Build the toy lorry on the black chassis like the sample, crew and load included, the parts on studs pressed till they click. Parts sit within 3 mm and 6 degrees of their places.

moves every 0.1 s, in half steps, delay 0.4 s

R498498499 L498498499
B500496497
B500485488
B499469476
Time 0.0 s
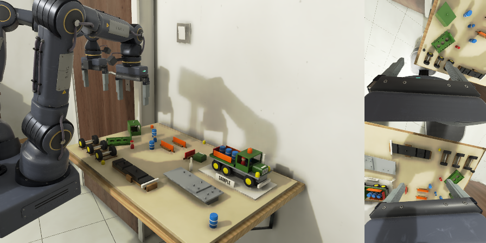C519 R456571502500600500415500553110e427499431 L407572559500600500585500447110e335501532

B498455464
B497446457
B497441452
B497438450
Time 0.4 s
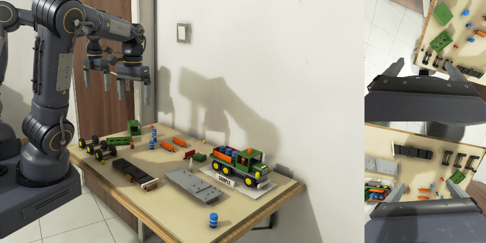C519 R462571496500600499417501556110e431499425 L414572555500600500583499444110e342501529

B497441452
B497449459
B498461468
B499474479
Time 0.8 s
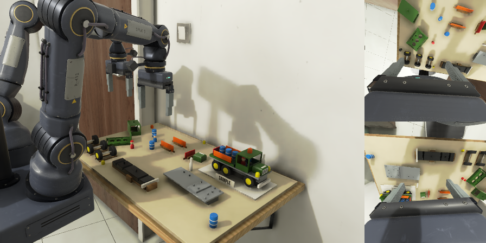C519 R488571462500600500427500568110e444499401 L450572527500600500573500432110e370501516

hold
L495500504
hold
hold
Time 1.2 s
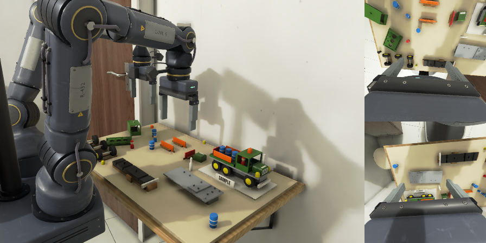C519 R499571443500600500432500574110e452499382 L466572511500600500568500426110e389501504

hold
hold
hold
R498500499500498500484 L494498501500502500479
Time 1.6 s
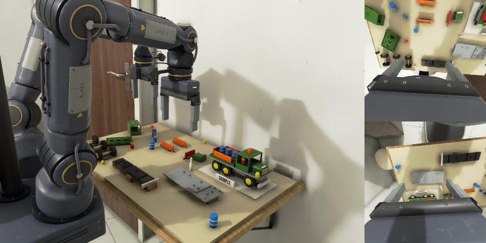C519 R499571443500600500432500574110e452499382 L466572511500600500568500426110e389501503

R503512499500488500500 L481498507500512500500
R509528501500472500500 L463500514500524500500
R521556501500448500500 L431504527500546500500
R528582501501428498500 L406512540500564500500
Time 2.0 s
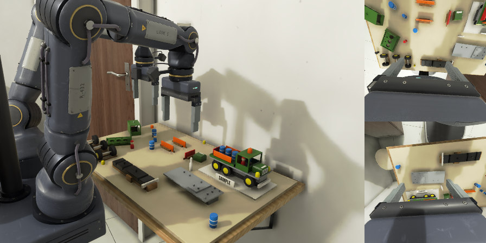C519 R499571443500600500432500573110e452499382 L466572511500600500567500425110e389501503

R532598502501416498500 L391536545500572500500
R533604500501412498500 L386564546500576500500
R535604501500412500500 L386588546500578500500
R533594500501418498500 L388598545500578500500
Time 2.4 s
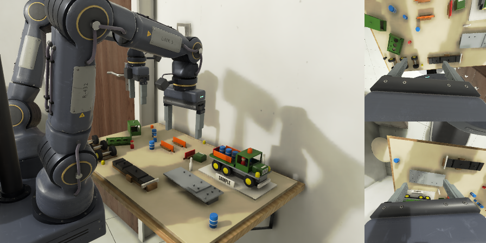C519 R504585443500600500409500541094e456499386 L451574517500600500537500407089e378499506

R524574499501436498500 L389602543500578500500
R514550500501456498500 L386604546500580500500
R506522502501478498500 L389598543500576500500
L396594541502572501500
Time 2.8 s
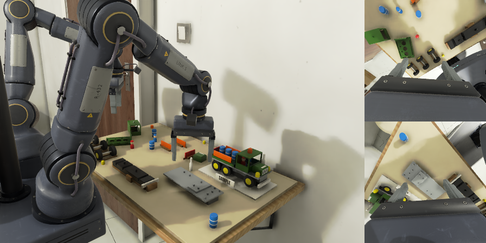C519 R511603444499600500401499488094e468502394 L431590526500600500489500401089e362499507

L421572531502556501500
L444550521502540501500
L475520510500520500500
L491506504
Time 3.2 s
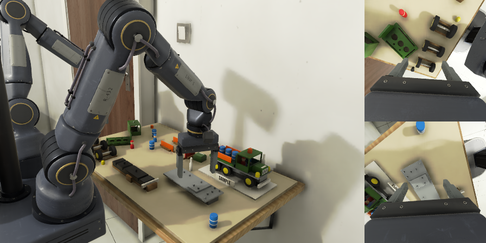C519 R513610444500600501405500468094e473504396 L409611535500600500440500420089e357500509

hold
L498498499
hold
hold
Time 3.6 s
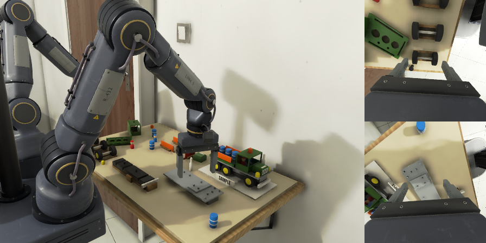C519 R513610444500600501405500468094e473504396 L402618538500600499426500433089e357500511

hold
R499498497 L498498499
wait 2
R498498499
hold
L498504499
L498512499
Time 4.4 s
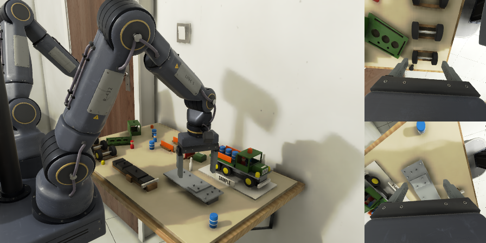C519 R513610443500600501405500468094e473504396 L401618538500600500426500433089e357500511

L497526501
L498542499
L498546499
L498536499502500501500
L498520499502498501460
L498508499500500500460
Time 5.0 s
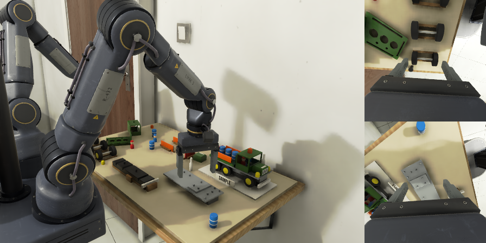C519 R513610443500600501405500468094e473504396 L401622538500600499426500432089e361502514

L498500499501500498460
L500498500501500498460
L498498499500500500490
L498500499500500500490
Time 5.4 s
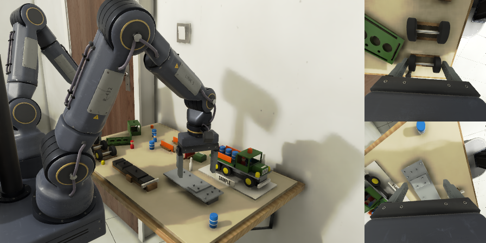C519 R513610444500600501405500468094e472504396 L401628538499600500427499432089e365503518

L502488497500500500490
L506468490
L524438473
L545410448
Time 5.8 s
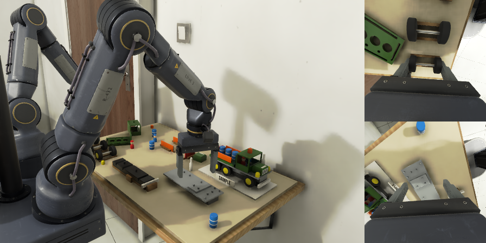C519 R513610444500600501405500468094e472504396 L401628538500600500426500432074e365503518

L565408428
L576434413
L581468409
L582488408
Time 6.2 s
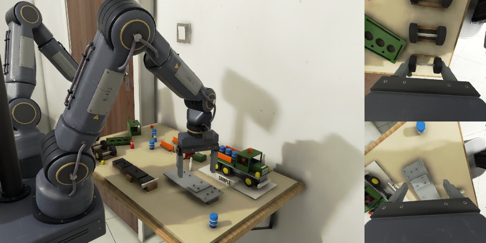C519 R513610444500600500405500468094e472504396 L406617532500600500426500432074e358500510

L583498406
L581500407
L582500408
L582500408
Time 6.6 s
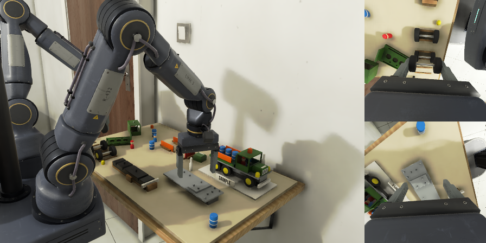C519 R513610444500600500405500468094e473504396 L421608517500600500426500432074e363499508

L583502406
L583502406
L581510409
L581524409
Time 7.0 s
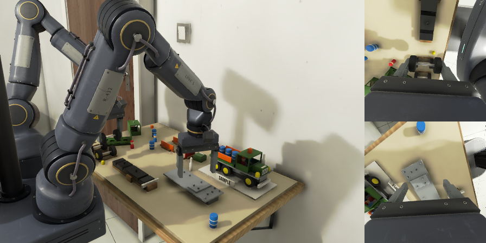C519 R513610443500600500405500468094e472504396 L440608495499600500426500432074e381500508

L577540412e601534446
L573550418
L557548437
L534536462
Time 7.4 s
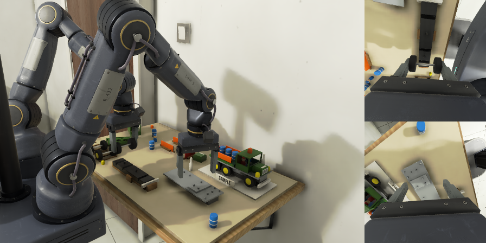C519 R513610443500600501405500468094e472504396 L458610476499600500426500432074e401505501

L514520485
hold
hold
L497500501
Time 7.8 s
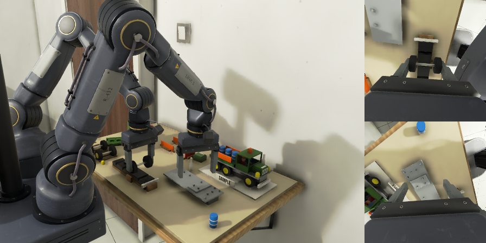C519 R513610443500600501405500468094e472504396 L469619463499600500426500432074e416512492

hold
hold
L497498501
hold
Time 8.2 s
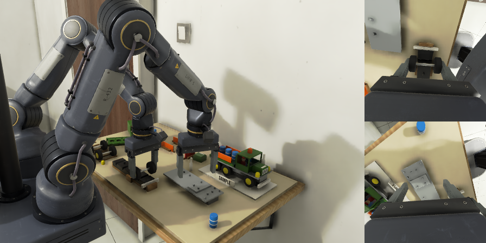C519 R513610443500600501405500468094e472504396 L471621462500600500426500432074e417512491

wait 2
L496512502
L495524504
R497498501 L495528504
L497522501
L498516499
L498512499
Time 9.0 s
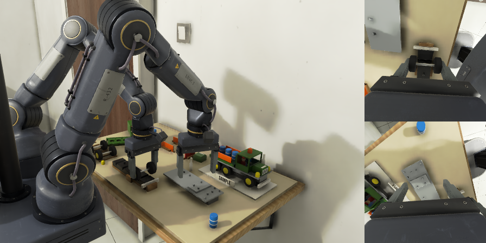C519 R513610443500600501405500468094e473504396 L470622462500600500426500432074e418513491

hold
hold
hold
L497498501500500500510
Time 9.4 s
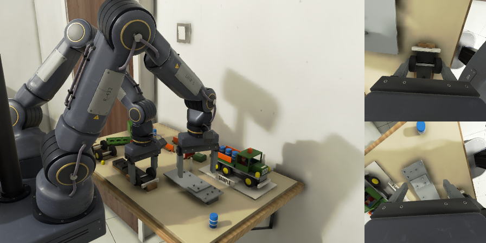C519 R513610443500600501405500468094e472504396 L470627463500600500426500432074e420515491

L497498501500500500509
hold
hold
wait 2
R495502508498494499500 L498488499
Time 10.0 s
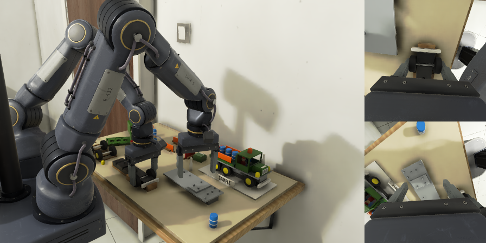C519 R513610443500600501405500468094e472504396 L470628463500600500426500432075e421515491

R492508523498482499500 L497466501
R489520543500466500500 L488440511
R485536561500452500500 L471418531
R484540563500452500500 L447424557500500500506
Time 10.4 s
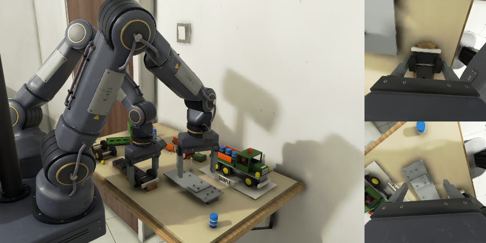C519 R513610443500600500405500468094e473504396 L470627463500600500426500432083e420515491

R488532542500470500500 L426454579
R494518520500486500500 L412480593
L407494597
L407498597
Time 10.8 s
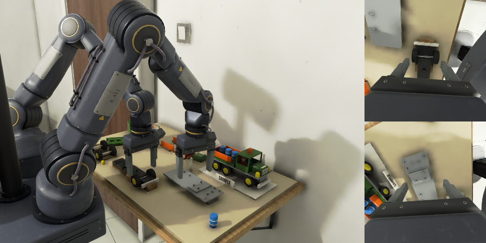C519 R511616453500600500417500444094e480507403 L467614467500600500426500432083e408507496

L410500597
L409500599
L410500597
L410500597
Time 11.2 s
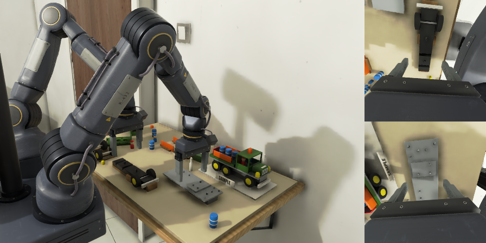C519 R510619457500600500423500436094e482509406 L447610488500600500426500432089e389502506

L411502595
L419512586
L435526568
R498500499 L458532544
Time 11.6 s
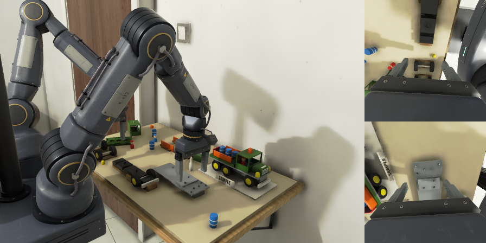C519 R510619457500600500423500436094e482509406 L430611506500600500426500432089e370500510

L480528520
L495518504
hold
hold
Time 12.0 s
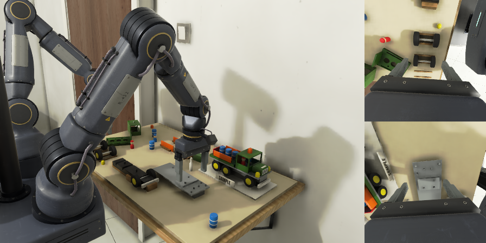C519 R510619457500600500423500436094e482509406 L415615523500600499426500432089e362500511

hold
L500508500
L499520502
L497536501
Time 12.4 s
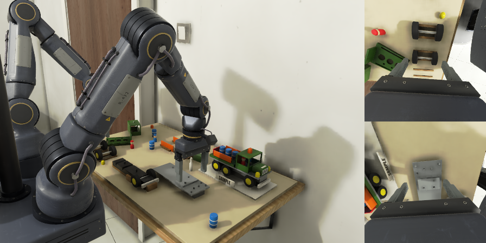C519 R510619457500600500423500436094e482509406 L414618524500600500426500432089e364500512

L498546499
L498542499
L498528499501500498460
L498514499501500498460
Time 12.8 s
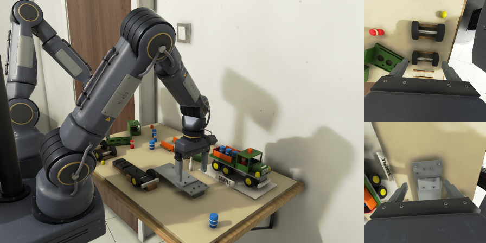C519 R510619457500600500423500436094e482509406 L414623524500600500426500432089e367501514

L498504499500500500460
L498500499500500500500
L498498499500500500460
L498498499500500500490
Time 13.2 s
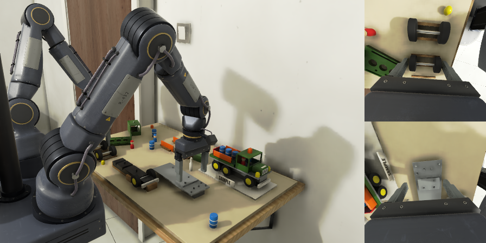C519 R510619457500600500423500436094e482509406 L414628524500600500426500432089e373503517

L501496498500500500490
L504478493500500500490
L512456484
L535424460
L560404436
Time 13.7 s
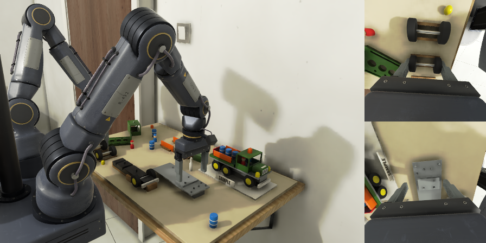C519 R510619457500600500423500436094e482509406 L414628524500600500426500432074e373503517

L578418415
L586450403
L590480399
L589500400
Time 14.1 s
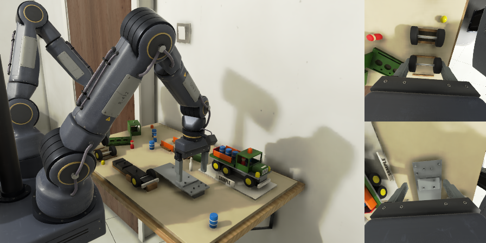C519 R510619457500600500423500436094e482509406 L421614517500600500426500432074e366500511

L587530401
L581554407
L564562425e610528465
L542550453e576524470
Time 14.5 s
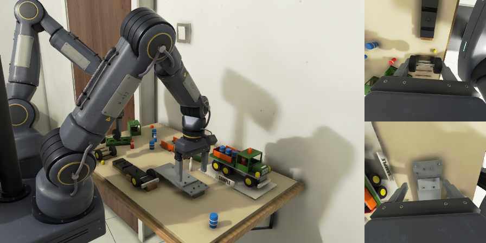C519 R510619457500600500423500436094e482509406 L437608499499600500426500432074e380500508

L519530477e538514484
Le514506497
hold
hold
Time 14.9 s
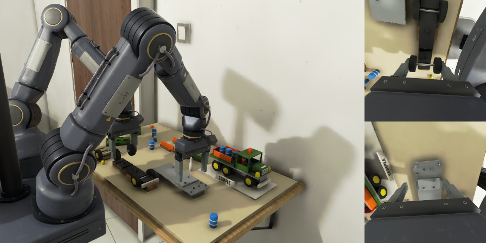C519 R510619457500600500423500436094e482509406 L453619481499600500426499432074e402505502

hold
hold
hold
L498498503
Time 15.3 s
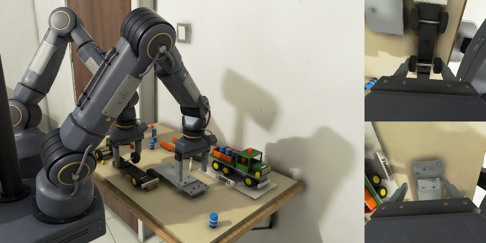C519 R510619457500600500423500436094e482509406 L454621480500600500426500432074e403506502

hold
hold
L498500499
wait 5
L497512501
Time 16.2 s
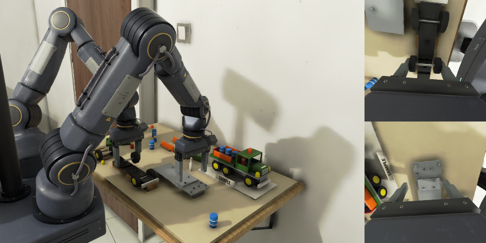C519 R510619457500600500423500436094e482509406 L454621481500600500426500432074e403506502

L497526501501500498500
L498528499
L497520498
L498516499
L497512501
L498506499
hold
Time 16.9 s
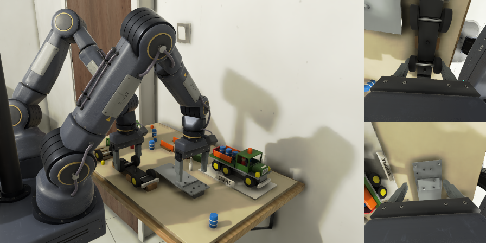C519 R510619457500600500423500436094e482509406 L454626481500600500426500432074e407508501

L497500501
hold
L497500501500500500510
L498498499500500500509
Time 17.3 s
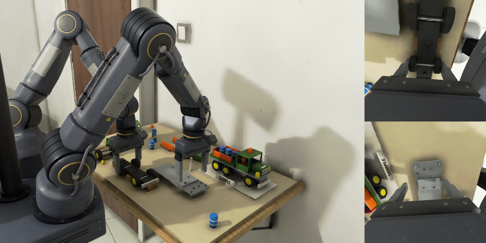C519 R510619457500600500423500436094e482509406 L454628481500600500426501432074e408509501

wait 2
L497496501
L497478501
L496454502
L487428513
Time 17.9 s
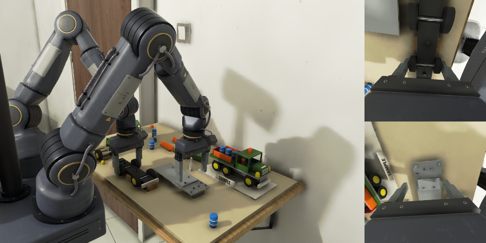C519 R510619457500600500423500436094e482509406 L454627480500600500426500432083e408509501

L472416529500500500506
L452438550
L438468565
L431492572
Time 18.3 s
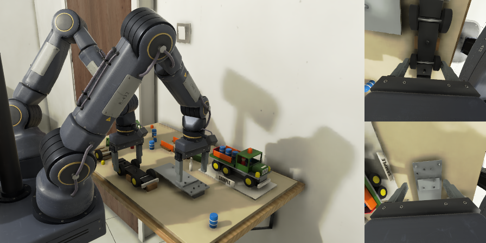C519 R510619457500600500423500436094e482509406 L454621481500600500426501432083e401505502

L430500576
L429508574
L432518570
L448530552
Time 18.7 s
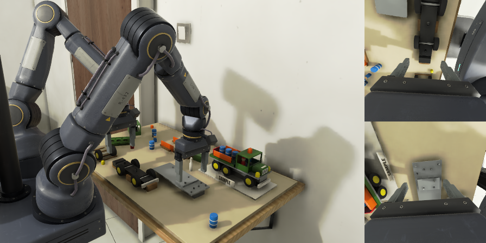C519 R510619457500600500423500436094e482509406 L442611494501600500426501432089e384501507

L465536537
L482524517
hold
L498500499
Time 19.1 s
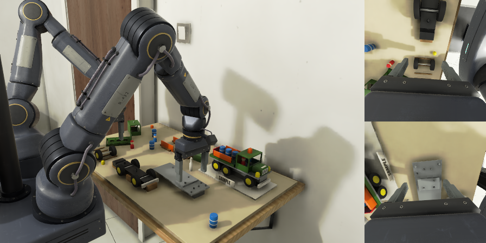C519 R510619457500600500423500436094e482509406 L430613507500600500426500432089e373500511

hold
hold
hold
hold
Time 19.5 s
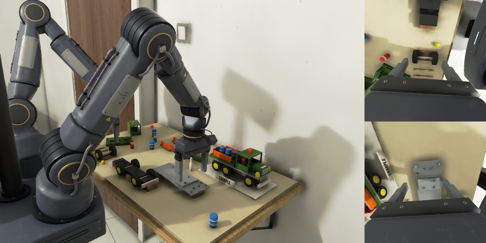C519 R510619457500600500423500436094e482509406 L427618510500600500426500432089e374501512

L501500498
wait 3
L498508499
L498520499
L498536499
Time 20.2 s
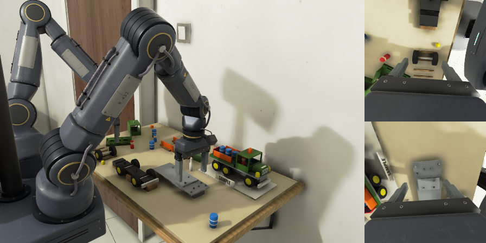C519 R510619457500600500423500436094e482509406 L427618510500600500426500432089e375501512

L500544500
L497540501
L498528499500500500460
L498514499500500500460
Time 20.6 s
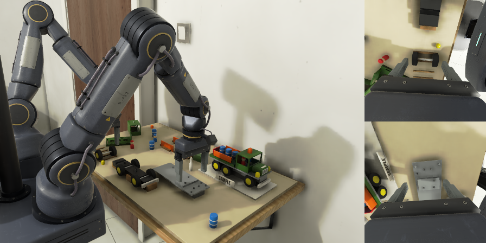C519 R510619457500600500423500436094e482509406 L427622510500600500426500432089e378502513

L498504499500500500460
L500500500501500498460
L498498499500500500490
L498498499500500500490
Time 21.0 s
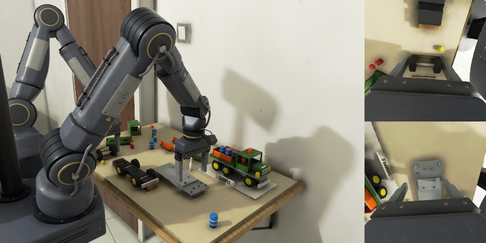C519 R510619457500600500423500436094e482509406 L427628510500600500426500432084e385504515

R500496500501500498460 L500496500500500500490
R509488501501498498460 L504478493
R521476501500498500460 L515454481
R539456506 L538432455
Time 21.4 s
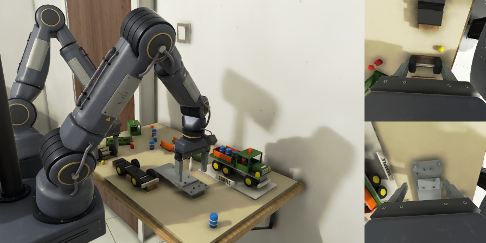C519 R510619457500600500423500436094e482509406 L427628510500600500426500432074e385504515

R554440508500498500460 L563426431
R563430509500498500460 L575454415
R566432509500498500472 L572496416
R565444510500498500500 L550528440
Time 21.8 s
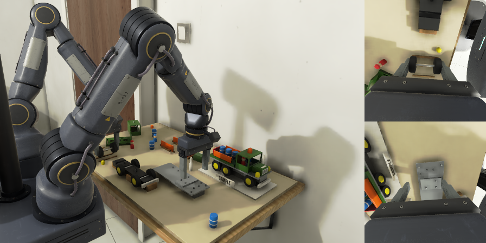C519 R516613458500600500424500436061e482509405 L433618504500600500426500432074e381502512

R566458511 L529538466
R565476510500498500500 L509528489
R563490509
R561498508501498498500
